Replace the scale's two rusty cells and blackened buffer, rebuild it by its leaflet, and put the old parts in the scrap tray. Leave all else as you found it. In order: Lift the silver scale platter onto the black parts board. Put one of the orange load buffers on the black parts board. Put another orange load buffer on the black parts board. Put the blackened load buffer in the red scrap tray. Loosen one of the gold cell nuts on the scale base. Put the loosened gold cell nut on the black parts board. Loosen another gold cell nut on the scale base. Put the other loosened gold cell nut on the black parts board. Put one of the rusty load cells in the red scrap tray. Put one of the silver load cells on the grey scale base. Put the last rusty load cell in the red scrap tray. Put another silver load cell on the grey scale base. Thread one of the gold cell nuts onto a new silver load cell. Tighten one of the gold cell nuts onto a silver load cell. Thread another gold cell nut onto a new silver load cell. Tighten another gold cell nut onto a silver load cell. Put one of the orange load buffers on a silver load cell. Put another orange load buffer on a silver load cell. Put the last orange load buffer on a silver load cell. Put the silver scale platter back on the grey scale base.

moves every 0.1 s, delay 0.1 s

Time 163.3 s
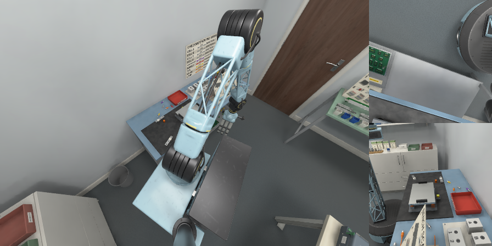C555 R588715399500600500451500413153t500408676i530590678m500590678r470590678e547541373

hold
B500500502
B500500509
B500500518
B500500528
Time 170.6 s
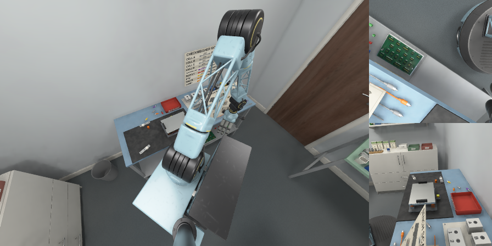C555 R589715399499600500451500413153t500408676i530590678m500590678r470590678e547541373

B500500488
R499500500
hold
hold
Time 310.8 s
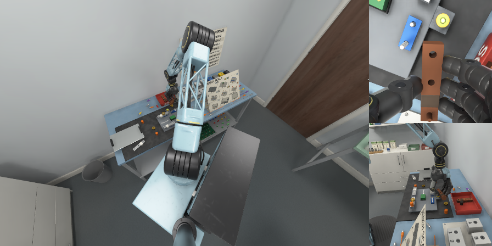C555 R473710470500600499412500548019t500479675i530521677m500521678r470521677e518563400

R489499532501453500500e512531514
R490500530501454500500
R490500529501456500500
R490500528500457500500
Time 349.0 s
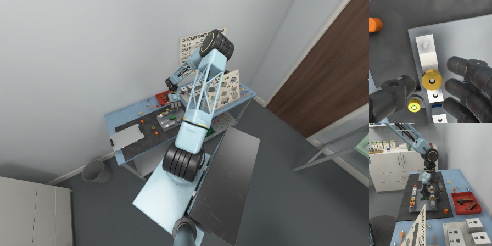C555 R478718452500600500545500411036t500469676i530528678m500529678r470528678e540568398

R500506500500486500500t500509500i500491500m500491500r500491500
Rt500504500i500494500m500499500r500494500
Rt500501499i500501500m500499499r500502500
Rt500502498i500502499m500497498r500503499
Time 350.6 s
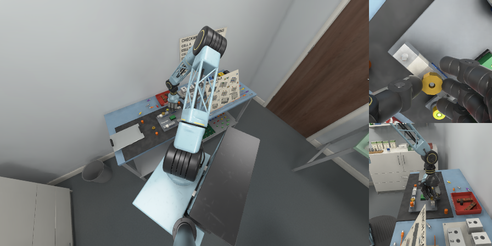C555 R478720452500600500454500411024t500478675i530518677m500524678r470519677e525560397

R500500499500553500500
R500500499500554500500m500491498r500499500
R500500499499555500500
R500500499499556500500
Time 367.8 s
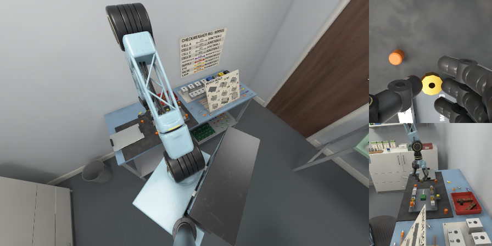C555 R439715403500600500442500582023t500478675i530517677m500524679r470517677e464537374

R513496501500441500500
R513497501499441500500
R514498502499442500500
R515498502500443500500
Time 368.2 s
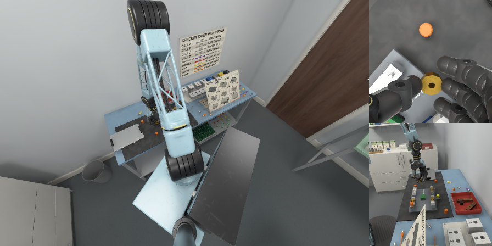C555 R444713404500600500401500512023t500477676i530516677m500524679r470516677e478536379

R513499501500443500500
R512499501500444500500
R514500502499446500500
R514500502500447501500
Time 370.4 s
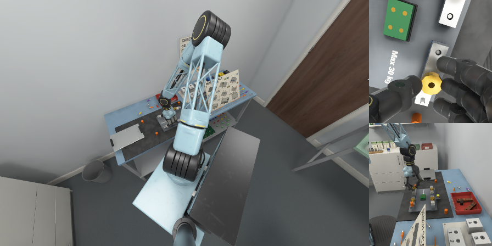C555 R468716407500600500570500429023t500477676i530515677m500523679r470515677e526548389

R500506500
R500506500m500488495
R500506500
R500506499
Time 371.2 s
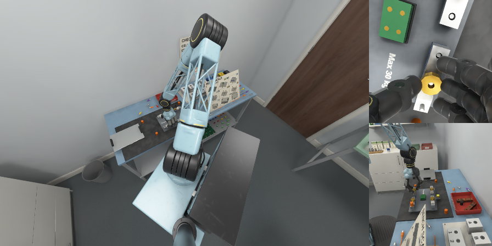C555 R468720407500600500570500429023t500477676i530515677m500523678r470515677e525551391

R500501500500501500500
R500501500500507500500
R500501500500516500500
R500501500500530500500e489496499
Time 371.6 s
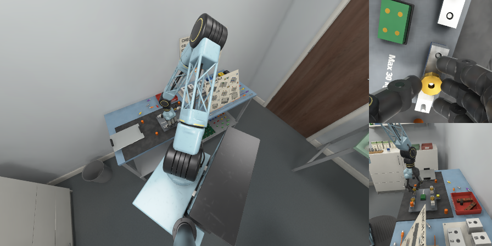C555 R468720407500600500563500422023t500477676i530515677m500523678r470515677e523550391

R500501500500541500500
R500501501500546500500e481493498
R500501501500547499500
R500501500500548499500e479493497
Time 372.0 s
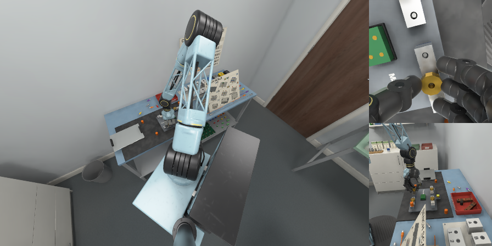C555 R469720407500600500508500400023t500477676i530515677m500523678r470515677e517547390

R500501500500548500500
R501501500500549500500
R500501500500550500500
R500501500500552499500
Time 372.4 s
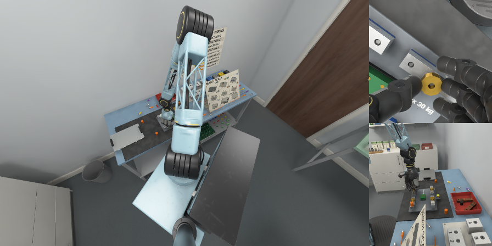C555 R469720407500600500443500418023t500477676i530515677m500523678r470515677e507543388

R501501499500554499500
R501501499500557500500
R500501499500559500500
R500501499500559500500
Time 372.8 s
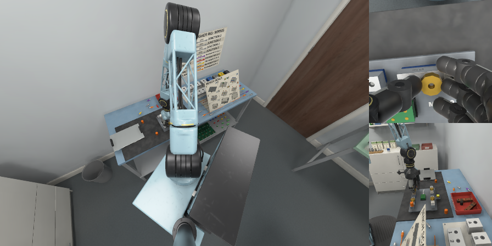C555 R469720407500600500402500482023t500477676i530515677m500523678r470515677e495540385

R500501499500559499500
R500501499500559499500
R499501499500559500500
R499501499500559500500
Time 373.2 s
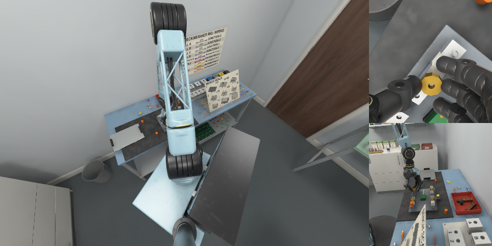C555 R469720406500600500420500560023t500477676i530515677m500523678r470515677e485539383

R499501499500559500500
R499501499500559500500
R499501499500559500500
R499501499500559500500
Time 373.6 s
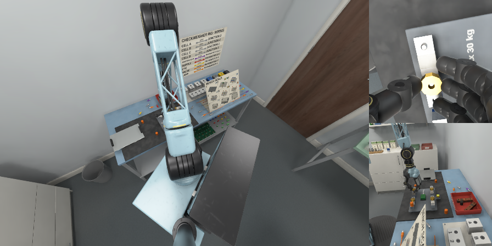C555 R469720406500600500490500599023t500477676i530515677m500523678r470515677e478538381

R498501500500559499500
R498501500500559499500e484501497
R498501500500559500500
R499501500500560500500
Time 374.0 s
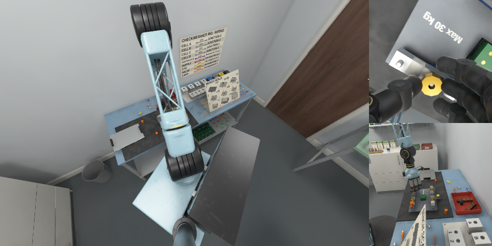C555 R468720406500600500566500575023t500477676i530515677m500523678r470515677e473539380

R499500500500560500500
R499500500501559500500
R499501501501559500500
R500501501500559500500
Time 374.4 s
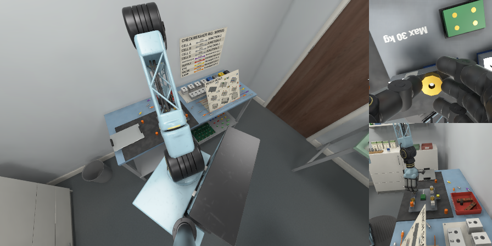C555 R468720406500600500600500502023t500477676i530515677m500524678r470515677e466539377

R500501501500559500500
R500501501500559500500
R500500501500559500500
R500500500500558500500
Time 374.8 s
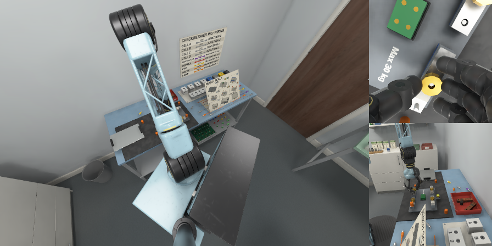C555 R468720407500600500569500427023t500477676i530515677m500523678r470515677e456541374

R500501500501553499500t500503499m500493498
R500501500500542499500t500501500m500499500
R500500500500527500500t500499500i500501500m500501500r500501500
R500500501500513500500
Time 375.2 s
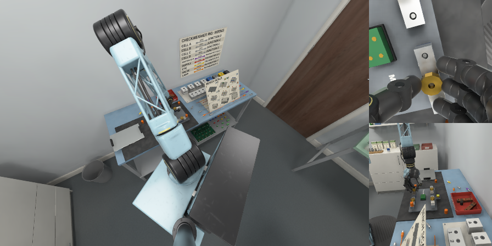C555 R468720407500600500515500401026t500476676i530516677m500525679r470515677e446544371

Rt500499500i500502500m500500499r500502500
Rt500499500i500502500m500500499r500502500
Rt500495500i500505500m500504500r500505500
Rt500493500i500510501m500507500r500511501
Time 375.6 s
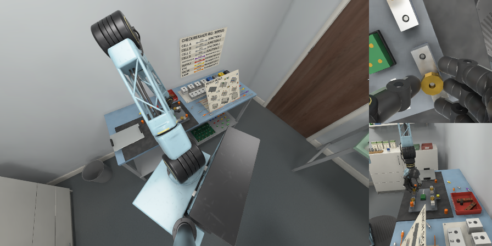C555 R468720407500600500511500401030t500474676i530518677m500527678r470518677e445544371

Rt500495500i500510501
Rm500502500r500507501
Rm500498500
R500496499500497500500m500497500
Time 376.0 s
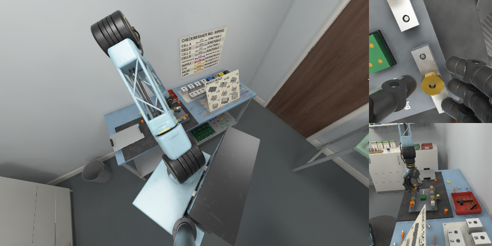C555 R468720407500600500511500401039t500470676i530528678m500532678r470527678e445544371

R500492499500492500500m500497500r500501500
R500491499500479500500
R500494500500466500500
R500497500500454500500
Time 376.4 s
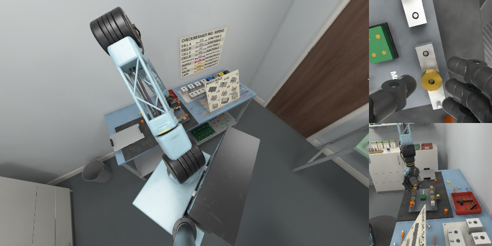C555 R468717407500600500538500407036t500470676i530528678m500529678r470528678e448541370

R500499500500446500500
R499499499499442500500
R499500499499442500500
R499500499500442500500
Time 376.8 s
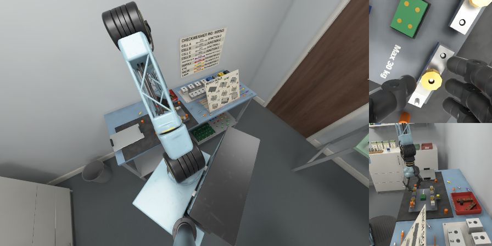C555 R468717407501600500592499462036t500470676i530528678m500529678r470528678e458538373

R500499499500442501500
R501499499499441501500
R501500499499442500500
R500500499500442500500
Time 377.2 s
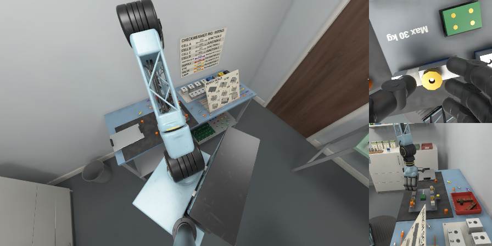C555 R468717406500600500590500543036t500470676i530528678m500529678r470528678e467537375

R500500499500442500500
R501500499500442500500
R501500500499442500500e523500507
R501500500499442500500
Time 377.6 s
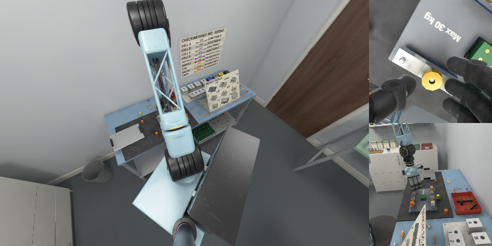C555 R468717406501600500530500595036t500470676i530528678m500529678r470528678e475536377

R502499500499441501500
R501500500500441501500
R501500501500442500500
R501500500500442500500
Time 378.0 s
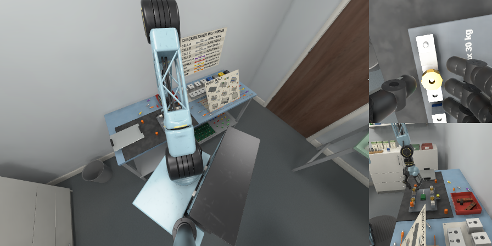C555 R469717406500600500449500586036t500470676i530528678m500529678r470528678e483536380

R501500501500442500500
R501500500499442500500
R500500501499442500500
R500500501500442500500
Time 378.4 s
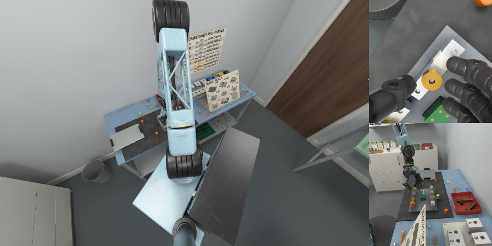C555 R469717406500600500402501521036t500470676i530528678m500529678r470528678e492537382

R501500501500442501500
R500500500500443500500
R500500501500444500500
R499500500500446500500
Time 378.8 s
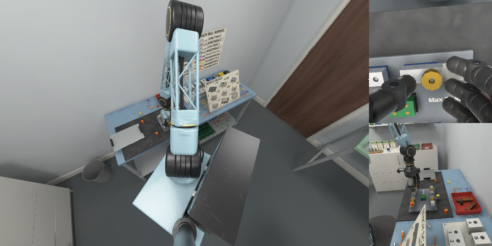C555 R469717407501600500418500443036t500470676i530528678m500529678r470528678e503540385

R499500501500448501500e533510507
R499500501500450501500
R499500500500451500500
R499500500500451500500e526511505
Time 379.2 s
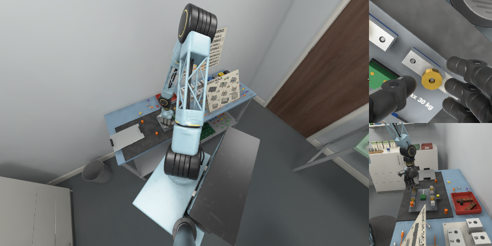C555 R468717407500600500476500403036t500470676i530528678m500529678r470528678e514544387

R499500499500452500500
R500500500500453500500
R499502500500454500500e519512505
R499507499500456500500t500501500r500499500
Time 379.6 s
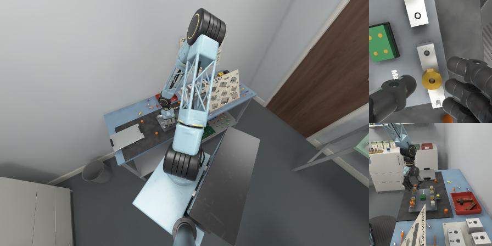C555 R468717407501600500542500409036t500470676i530528678m500529678r470528678e523548389

R500509499500466501500t500505500i500496500m500496500r500496500
R499507500500479501500t500508500i500493500m500493500r500492500
R499504500500491500500t500506500i500490500m500490500r500490500
Rt500506500i500495500m500500499r500495500
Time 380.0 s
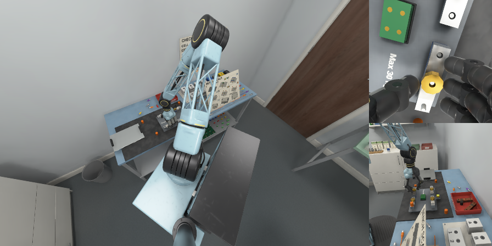C555 R468720407500600500571500429027t500475676i530522678m500526679r470521678e526552392

Rt500501500i500495500m500501499r500495500
R500500500t500503499i500500499m500495499r500499500
Rt500505498i500499499m500492499r500498499
Rt500509497i500498499m500490498r500497498
Rm500492498
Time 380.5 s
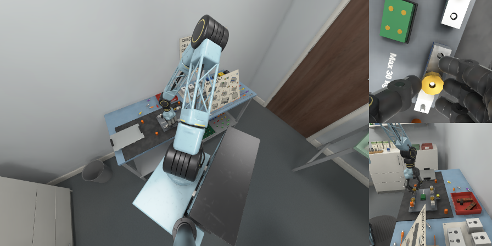C555 R468720407500600500571500429026t500477676i530518677m500526679r470517677e526552392

R500500500500505500500t500509497m500491498
R501500500500512500500i500498500e499499500
R501500500500524500500t500507497i500499500
R501500500500537500500t500504498i500501500m500493498r500501501
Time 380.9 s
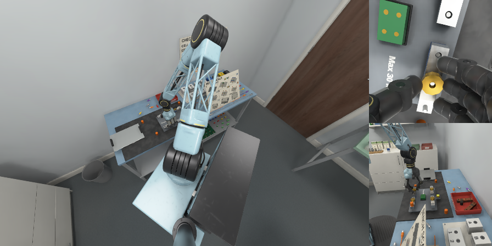C555 R468720407500600500558500418025t500477676i530516677m500526679r470515676e525552392

R501500500500545500500t500505498e485491497
R501500500500547500500t500507498i500501500m500492498
R502500500500547500500t500508498r500499500
R501500500500547499500t500509497i500499500e479490496
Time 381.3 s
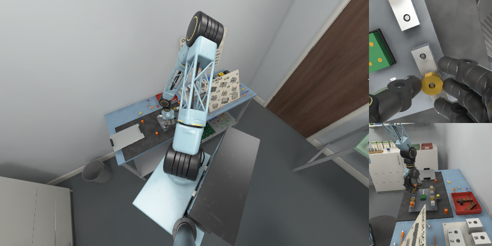C555 R468720407500600500497500400025t500477676i530517677m500525679r470516677e518548390

R501500499500548499500m500491498
R502500499500549500500r500499499
R501499499500549500500
R501499498500550500500e475491495
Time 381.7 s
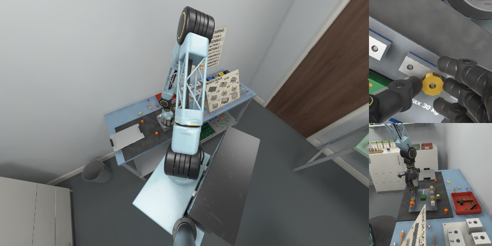C555 R469720407500600500434500425025t500478676i530516677m500526679r470515676e508544388

R500500498500552499500
R500500498500554499500
R499499499500556499500
R500499499500558500500
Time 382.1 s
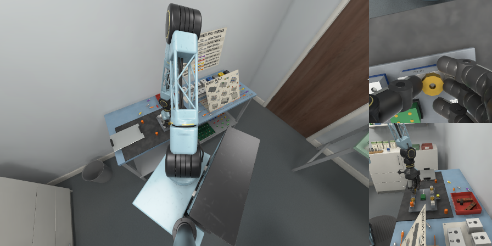C555 R469720407500600500400500491024t500478676i530516677m500525679r470515676e497541386

R499500499500558500500
R499500499500558500500
R499499499500558500500
R499499499500558499500
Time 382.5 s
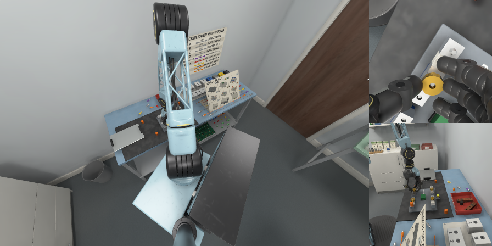C555 R469720406500600500433500574024t500478676i530516677m500526679r470515676e487539383

R499500500500558499500
R499500500500558500500
R499500500500558500500
R499500501500558500500
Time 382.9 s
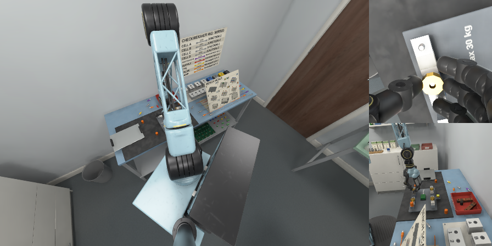C555 R469720406500600500499500600024t500478676i530516677m500525679r470515676e479539382

R499500501500558499500
R500500501501558499500
R499500501501558500500
R500500501500558500500
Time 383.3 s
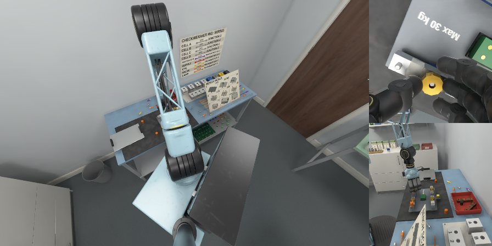C555 R468720406500600500573500569024t500478676i530516677m500525679r470515676e472539380

R500500501500558500500e488501496
R500500501500558500500
R501500501500558500500
R501500501500558500500
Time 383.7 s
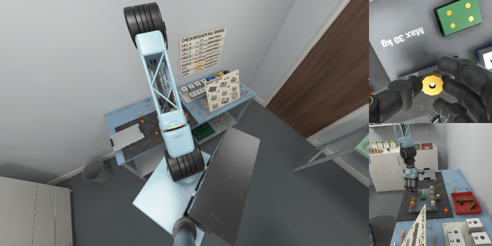C555 R468720406500600500600500493024t500478676i530516677m500525679r470515676e467539378

R501500501500558499500
R502500500500558499500
R502500500500558499500
R502500500501557500500t500507498i500499500m500492497
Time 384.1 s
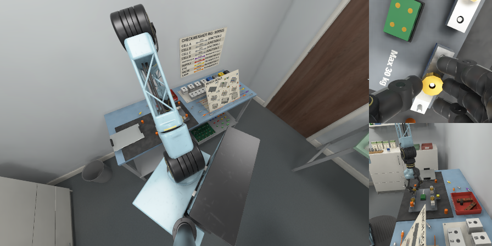C555 R468720407500600499562500422024t500478676i530516677m500525679r470515676e457541375

R501500500501548500500t500503499m500497499e478505492
R501500499500537500500t500499500i500501500m500501500
R501500499500521499500r500501500
R501500499500508499500t500499500i500502500m500501500r500502500
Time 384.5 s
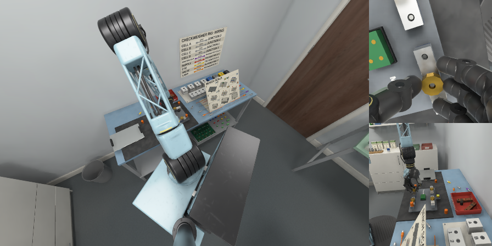C555 R469720407500600500512500401027t500476676i530516677m500526679r470515676e449543372

Rt500499500i500502500m500501500
R500500500t500498500i500503500m500502500r500503500
Rt500494500i500508501m500505500r500508501
Rt500493499i500509500m500504499r500510501
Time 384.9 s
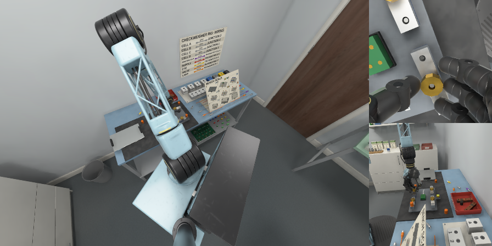C555 R469720407500600500511500401032t500474676i530520677m500529679r470519677e448543372

Rt500495500i500508501m500501499r500509501
Rt500498500m500499499
R500498500500499500500
R500494500500496500500m500499500
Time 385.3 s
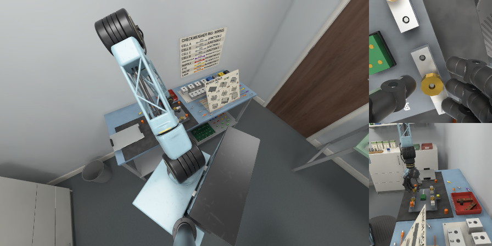C555 R469720407500600500512500401037t500469676i530528678m500530678r470527678e448543372

R500491500500488500500m500499500e507491496
R499491500500474500500
R499494500499461500500
R499497500499450500500
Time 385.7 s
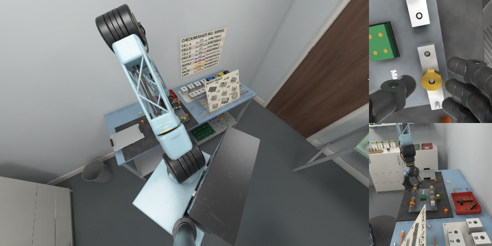C555 R468717407500600500544500410037t500469676i530528678m500529678r470528678e452539371

R499499499499444500500
R500500499500442500500
R500500499500442501500
R499500499500442501500
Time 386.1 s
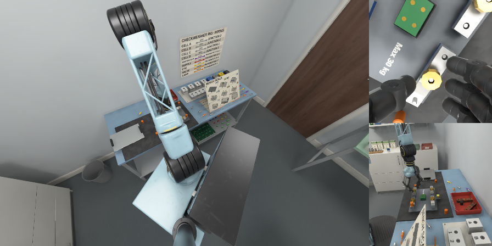C555 R468717407501600500595500469037t500469676i530528678m500529678r470528678e462537374

R500499499499441500500
R500500499500441500500
R499500499500442500500
R501500499499442500500
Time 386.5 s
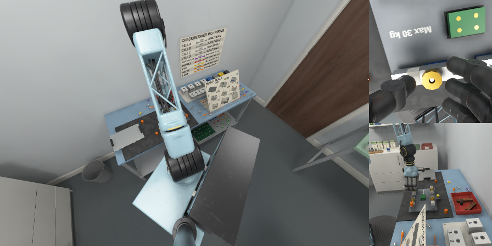C555 R468717406500600500587499550037t500469676i530528678m500529678r470528678e470536376

R501499500499442500500
R501500499499442501500
R501500499500442501500
R501500500500442500500e522500506
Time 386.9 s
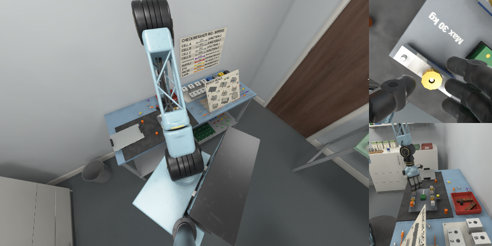C555 R468717406500600500521500598037t500469676i530528678m500529678r470528678e477536378

R500500500500442500500
R501500501500441500500
R502500501499441500500
R501500500499442500500
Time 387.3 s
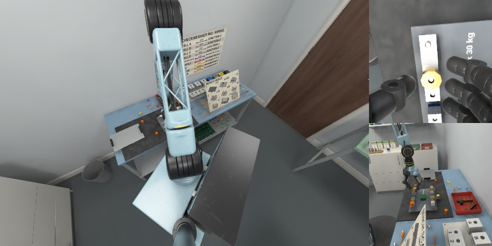C555 R469717406500600500442500582037t500469676i530528678m500529678r470528678e486536380

R501500500500442500500
R501500500500442501500
R500499501500442500500
R500499501500442500500
